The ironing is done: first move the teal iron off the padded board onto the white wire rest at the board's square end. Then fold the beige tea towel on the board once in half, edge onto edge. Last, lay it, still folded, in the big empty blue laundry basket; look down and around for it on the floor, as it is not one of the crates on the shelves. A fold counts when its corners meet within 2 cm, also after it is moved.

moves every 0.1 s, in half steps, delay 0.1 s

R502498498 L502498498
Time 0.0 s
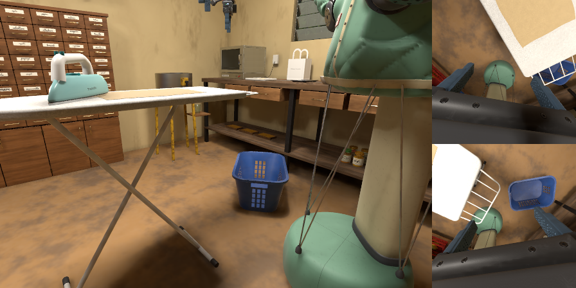C518 R514453606500600500513500599110e628372655 L486451482500600500513500599110e504416358

L487500491500506500500
L466504483500514500500
L439510471500522500500
L418514463500530500500
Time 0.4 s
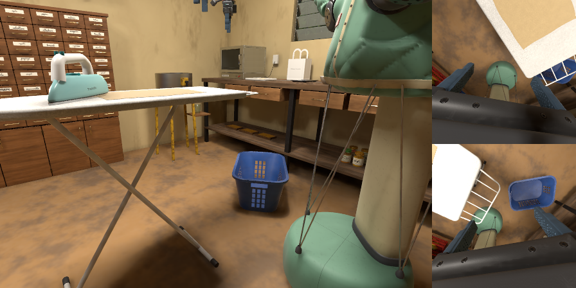C518 R514454606500600500513500599110e628372655 L482452480500600500520500598110e504417358

L410518458500534500500
R504496498 L406518458500536502500e499526492
L406516460500536502500e498518498
L406516460500536502500e494518505
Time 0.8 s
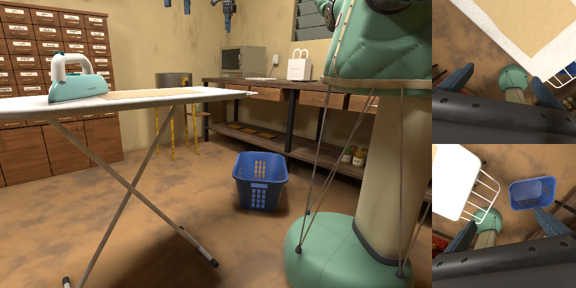C518 R514453606500600500513500599110e628373655 L462456472500600500544500590110e504422355

L406516458500536500500e493520507
L404518456500536500500e491520511
L406518458500536502500e489518515
L404518458500536502500e486518521
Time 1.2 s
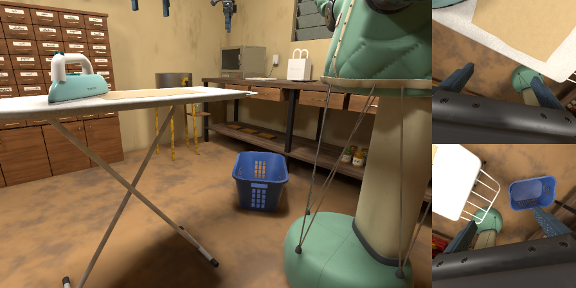C518 R514453606500600500513500599110e628372655 L442460464501600500566499576110e503426355

L408514460500536502500e486512523
L408516460500536502500
L406516460500536502500
L404516460500536502500
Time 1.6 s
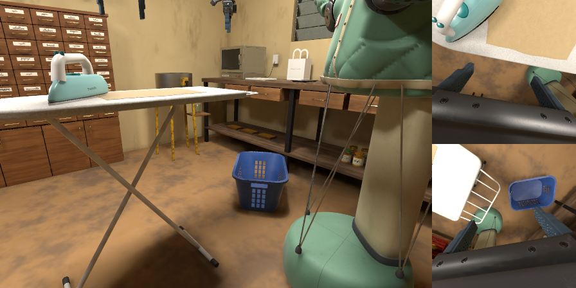C518 R514453606500600500513500599110e628373655 L421464456501600500583499556110e501428359

L406516460500536502500e478508544
L406516458500536502500e480506546
L406514460500536502500e473506559
L404516458500536502500e474510565
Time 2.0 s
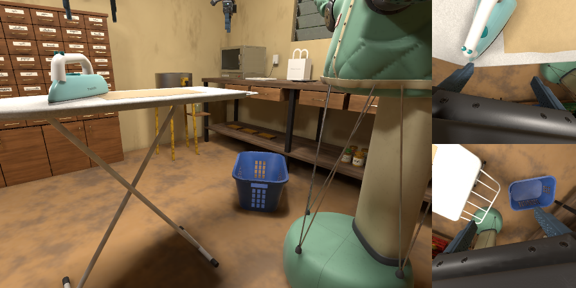C518 R514453606500600500513500599110e628373655 L401468448501600500595499532110e498430366

L410514462500534502500e470508573
L414516461500532502500e473508577
L431512472500526502500
L450508478500520502500
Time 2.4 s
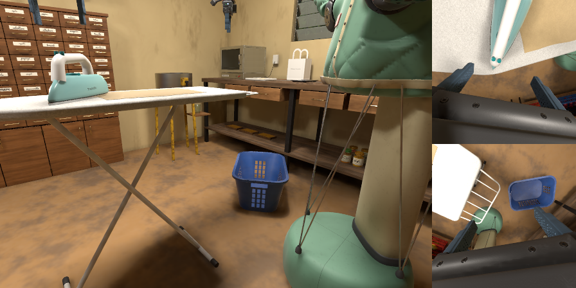C518 R514453606500600500513500599110e628373655 L382472440501600500600499508110e493431378

L473502488
L491498495498504502500
L500496498
L502498498500500502500
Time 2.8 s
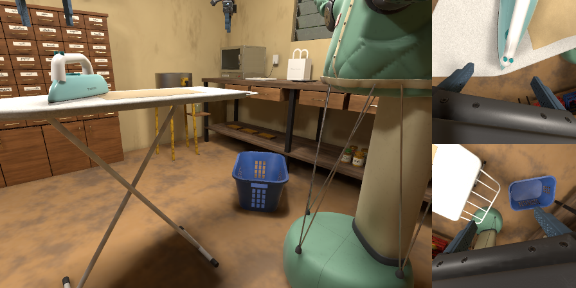C518 R514453606500600500513500599110e628373655 L377473438501600500600499501110e491431384

hold
L502498498500500500488
L505508510500500500500
L506528528500498502473
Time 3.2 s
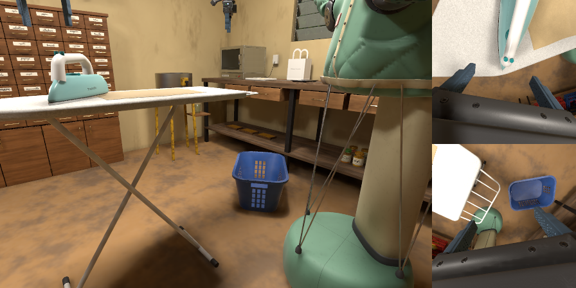C518 R514453606500600500513500599110e628373655 L376473438500600500600500501098e491431385

L508548541
L509560553500498500490
L508566549e490534541
L508562539e493528535
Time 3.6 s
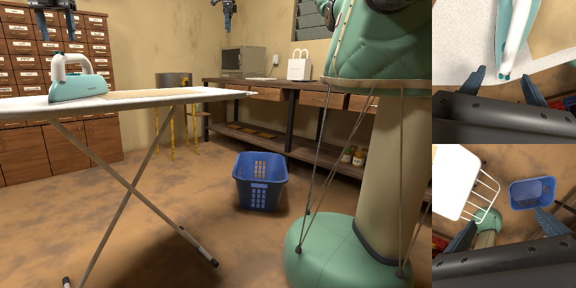C518 R514453606500600500513500599110e628373655 L378484448500600500600500503068e490436387

L506552524
L505550514
L504550504502498502500
R502498498 L502548500
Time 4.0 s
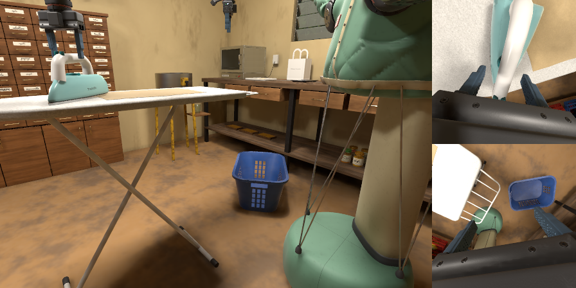C518 R514453606500600500513500599110e628373655 L378496453500600500600500503068e489441390

L502532498500500500500
hold
hold
L504496496500500500460
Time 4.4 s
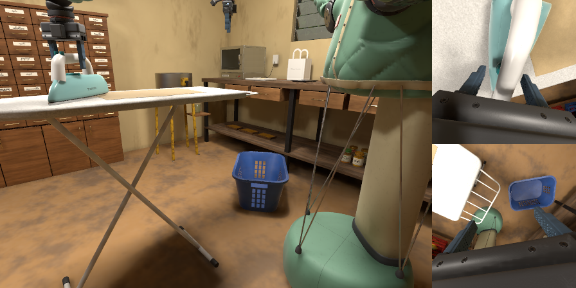C518 R514453606500600500513500599110e628373655 L378502453500600500600500503068e489445390

L504498496500500500460
L502498498502500500460
L502498498502500500461
hold
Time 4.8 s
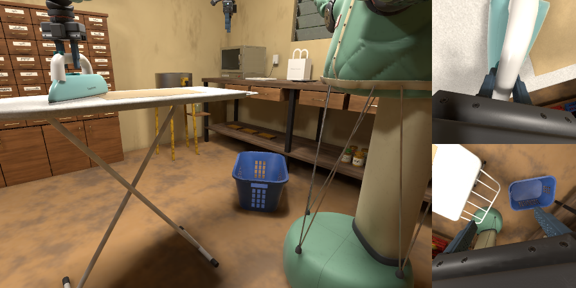C518 R514453606500600500513500599110e628373655 L379501453500600501600500503030e489446390

hold
R516498505 L504468500
R531498513 L510438505
R548496522 L528414520500498502500e500462502
R559494527 L547410536500496502500e504464496
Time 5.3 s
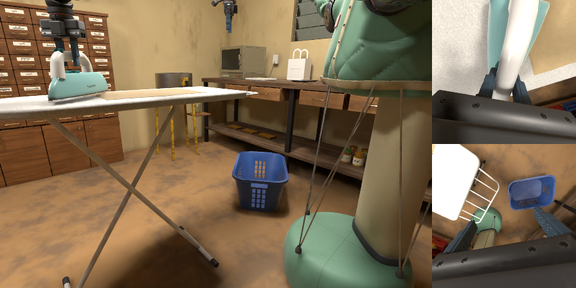C518 R516454607500600500513500599110e632376656 L379498454501600500600499503030e489444389

R565494530 L567436554500492502500e500480496
R565498530 L580468567500490500500e502496496
R563496533 L585488573502490500500e501502494
R565502532e551582530 L585494571502490500500e500508498
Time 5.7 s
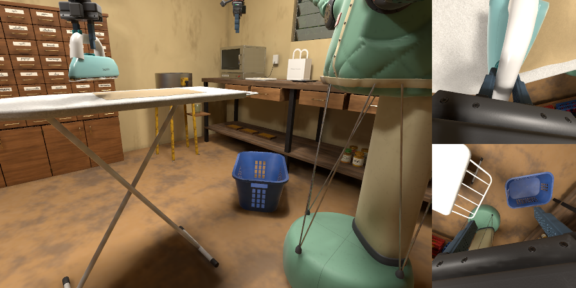C518 R528453614499600500513500599110e645386662 L392486464499600500600501509030e491438384

R561494531e546568524 L580490569500490500500e499502506
R556498525e546516500 L576492562500490500500e497504510
R556496525e558456475 L576492562500490500500e495504514
R561496527e561444466 L580490563502490500500e495502516
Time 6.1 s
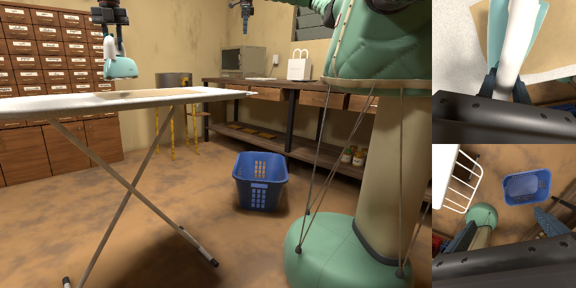C518 R540454620500600499513501599110e659400666 L408487479499600500599501517030e491439382

R563496529e563482480 L587490571500490500500e492502525
R557498529e549510492 L589492574500490500500e493502529
R544498524e536508493 L587492579500490500500e491502533
R531498515 L587492577500490500500e491504535
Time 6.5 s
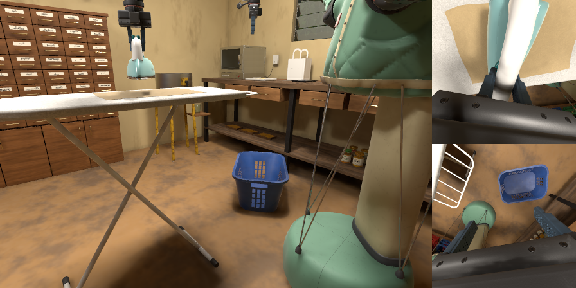C518 R552453626500600500513501599110e674393660 L425487492500600500597501525030e491439384

R521498506 L585490573500490500500e490498541
L587490571500488500500e490500543
R506498497 L587490571500490500500e490498547
L589492574500490500500e490502549
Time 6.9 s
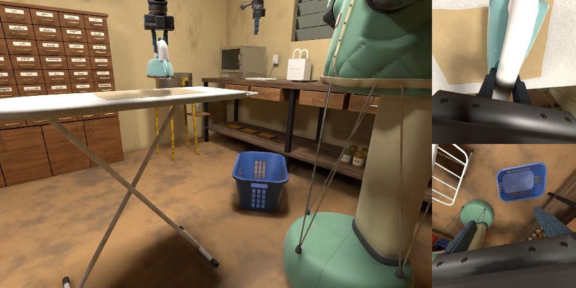C518 R556453629500600500513500599110e680391658 L443487508500600500594500533030e489439390

L585490575502490500500e490502551
L587488573502490500500e491498555
L589492570500490500500e491496561
L587492571498490500500e492498567
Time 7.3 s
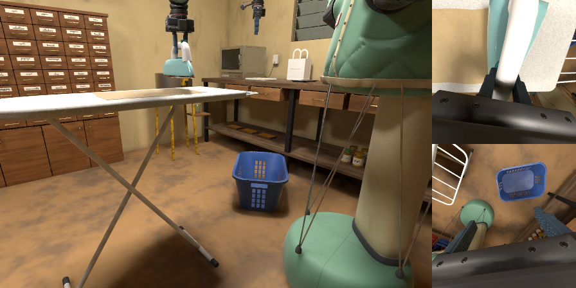C518 R556453629500600500513500599110e680392658 L462487524500600500592500540030e487439400

L587490573500490500500e492500573
Re487508507 L587492575500488500500e494500573
L587492573500488500500e497498577
L589492572500490500500e499496580
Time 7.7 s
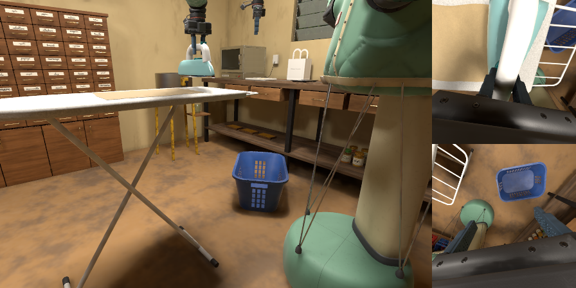C518 R556453629500600500513500599110e679391658 L479487539500600500588500548030e486438413

L587486571500490502500e501496580
L589490570500490502500e503500584
L584494567500490500500e507500582
Re489510507 L580502565500492500500e509502581
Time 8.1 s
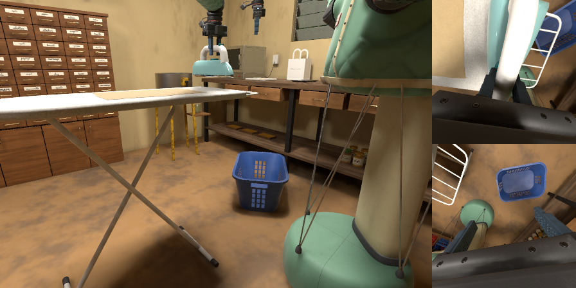C518 R556453629500600500513500599110e679391658 L498487555499600499583501555030e486438430

L565512554500494500500e508510568
L550518544502496500500e507514554
Re489508507 L539536527e506526542
L526538518500498500500e505526530
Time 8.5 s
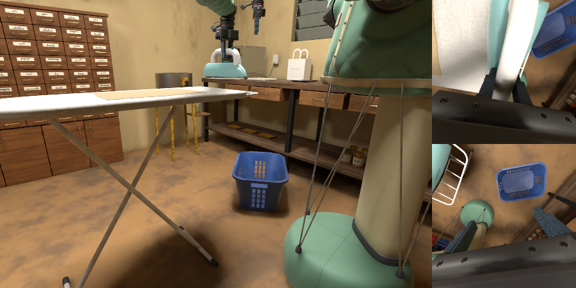C518 R557454629500600500513500599110e679391658 L512491567500600500580500560030e488439443

L515530507e502524522
L508508501e503508514
Le501502508
hold
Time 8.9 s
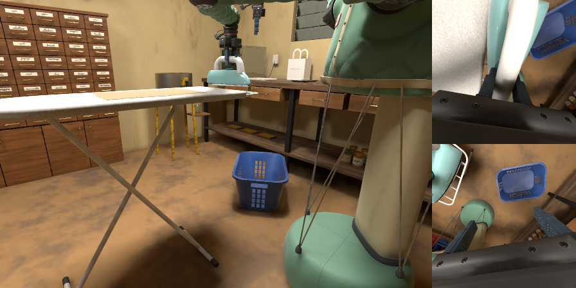C518 R556454629500600500513500599110e679392658 L515499570500600500580500561030e488444447

hold
hold
hold
R501494494 L502488496
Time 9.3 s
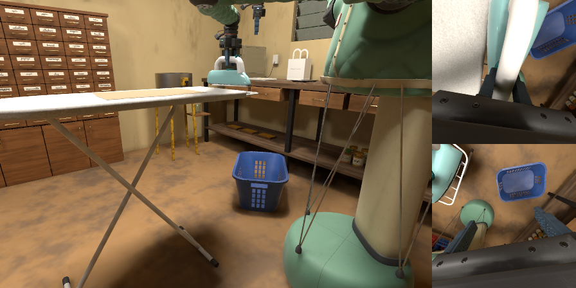C518 R556454629500600500513500599110e679392658 L515499570500600500580500561030e488443447

R503492494
hold
hold
hold
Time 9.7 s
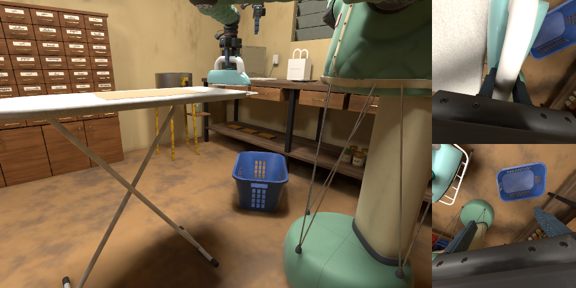C518 R557453628500600500513500599110e679392658 L515499570500600500580500561030e488443447

R502498498 L502492498
L502496498
L502500500
L502500502
L502500500
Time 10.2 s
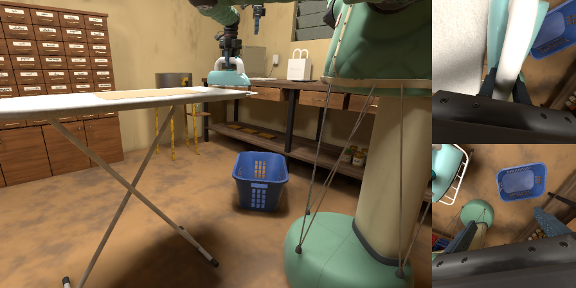C518 R556453628500600500513500599110e679392658 L515500570500600500580500561030e488444447

L502502498
L502502498
L504502498
L504500498
